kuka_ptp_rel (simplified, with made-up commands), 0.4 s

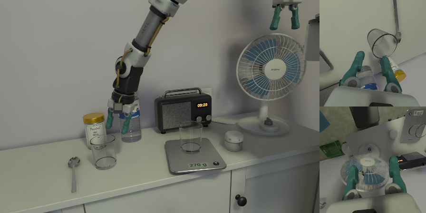R joints -29 10 11 116 -3 54 41, 337 48 415, 0 0 -100, 0 100 0, 72. L joints 53 75 2 68 -13 20 -71, 398 613 132, 15 27 -95, 48 82 31, 38. Torso joints 856. Camera -238 640 360, 93 -25 -26, -28 -96 -5

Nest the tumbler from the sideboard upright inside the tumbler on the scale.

L: PTP_REL {A1 1.26, A2 1.39, A3 0.79, A4 -3.00, A5 -0.10, A6 1.61, A7 -1.36}
